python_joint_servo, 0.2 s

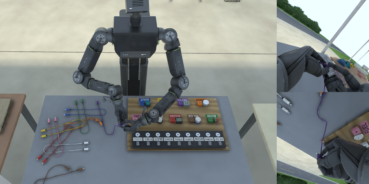R joints 23 32 -47 119 6 -68 -121, 540 -104 175, 99 10 -2, -4 20 -98, 2, tips 13 28 104, 13 50 105, 5 37 55, -9 35 49, -18 34 45. L joints 40 19 -58 75 128 -22 -7, 551 -91 177, -22 -96 -17, -97 24 -7, 6, tips 13 -25 105, 13 -48 106, 6 -37 62, -8 -34 56, -18 -33 50. Torso joints 812. Base. Camera 1263 -53 1436, -61 4 -79, 4 100 3
right.servo_j([0.405, 0.566, -0.818, 2.084, 0.098, -1.183, -2.117])
right.gripper.move(0.002)
right.move_thumb(0.013, 0.028, 0.104)
right.move_index(0.013, 0.050, 0.105)
right.move_middle(0.005, 0.037, 0.055)
right.move_ring(-0.009, 0.035, 0.049)
right.move_little(-0.018, 0.034, 0.045)
left.servo_j([0.692, 0.335, -1.015, 1.305, 2.242, -0.389, -0.120])
left.gripper.move(0.006)
left.move_thumb(0.013, -0.025, 0.105)
left.move_index(0.013, -0.048, 0.106)
left.move_middle(0.006, -0.037, 0.062)
left.move_ring(-0.008, -0.034, 0.056)
left.move_little(-0.018, -0.033, 0.050)
torso.move(0.812)
base.move(0.000, 0.000, 0.000)

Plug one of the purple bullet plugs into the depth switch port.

right.servo_j([0.406, 0.565, -0.819, 2.083, 0.097, -1.184, -2.117])
right.gripper.move(0.000)
right.move_thumb(0.012, 0.031, 0.103)
right.move_index(0.014, 0.047, 0.104)
right.move_middle(0.005, 0.037, 0.056)
left.servo_j([0.693, 0.334, -1.016, 1.306, 2.242, -0.388, -0.120])
left.gripper.move(0.000)
left.move_thumb(0.013, -0.034, 0.103)
left.move_index(0.014, -0.041, 0.103)
left.move_middle(0.006, -0.037, 0.061)
left.move_ring(-0.008, -0.034, 0.055)
left.move_little(-0.018, -0.033, 0.049)
